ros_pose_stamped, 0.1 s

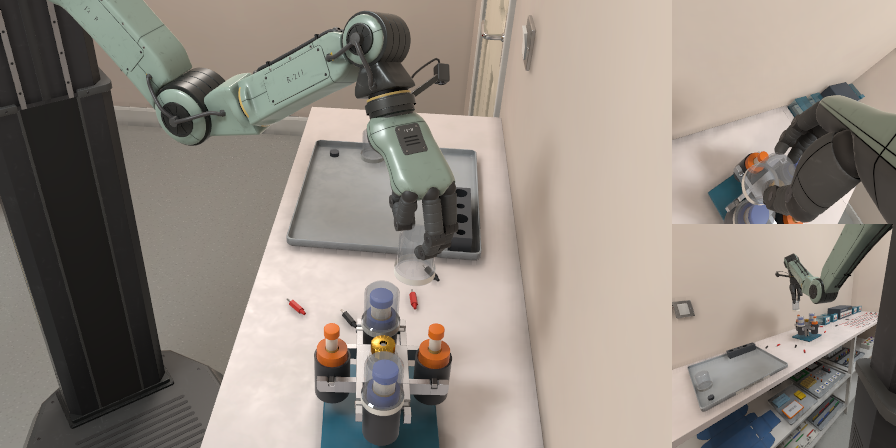R 704 300 290, -1 -1 -100, 98 -18 -1, 43, tips 20 25 148, 30 86 150, 7 87 149, -13 51 68. Base. Camera 1317 -233 883, -68 44 -58, 54 84 0
pose: {position: {x: 0.7035, y: 0.3005, z: 0.2898}, orientation: {x: -0.770, y: -0.638, z: 0.007, w: 0.002}}
gripper: {position: 0.0426}
thumb: {thumb_x: 0.0195, thumb_y: 0.0248, thumb_z: 0.1485}
index: {index_x: 0.0302, index_y: 0.0863, index_z: 0.1498}
middle: {middle_x: 0.0071, middle_y: 0.0867, middle_z: 0.1495}
ring: {ring_x: -0.0134, ring_y: 0.0507, ring_z: 0.0678}
base: {forward: 0.0000, left: 0.0000, turn_left: 0.000}

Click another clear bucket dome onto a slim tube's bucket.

pose: {position: {x: 0.7505, y: 0.2919, z: 0.2886}, orientation: {x: -0.789, y: -0.615, z: 0.002, w: -0.001}}
gripper: {position: 0.0280}
thumb: {thumb_x: 0.0238, thumb_y: 0.0683, thumb_z: 0.1331}
index: {index_x: 0.0278, index_y: 0.0631, index_z: 0.1435}
middle: {middle_x: 0.0070, middle_y: 0.0656, middle_z: 0.1422}
ring: {ring_x: -0.0133, ring_y: 0.0507, ring_z: 0.0677}
